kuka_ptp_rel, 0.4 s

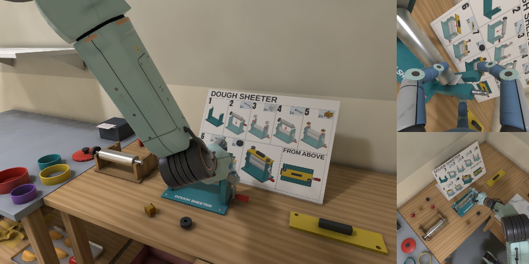R joints 45 34 114 -53 -47 88, 505 -344 122, 86 -10 -49, 14 -89 43, 64, tips 0 -39 147, 34 20 147, -37 21 147. Torso joints 243. Base. Camera -35 -432 448, 89 25 -39, 26 -96 -2

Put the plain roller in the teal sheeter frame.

PTP_REL {A1 1.06, A2 -2.92, A3 2.06, A4 -1.83, A5 0.05, A6 1.38}
GRIP(63.3)
